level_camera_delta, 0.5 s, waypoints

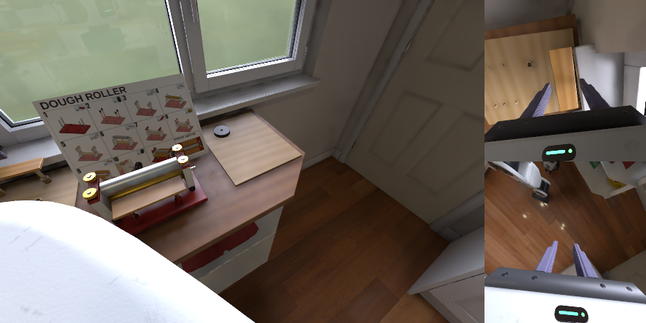R 440 304 0, 0 100 0, 28 0 96, 40. L -714 387 368, -6 99 10, -45 -11 88, 74. Head 30 45. Camera 1365, 0 71 71, 100 0 0

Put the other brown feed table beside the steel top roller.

R500500500 L500526502500500500500
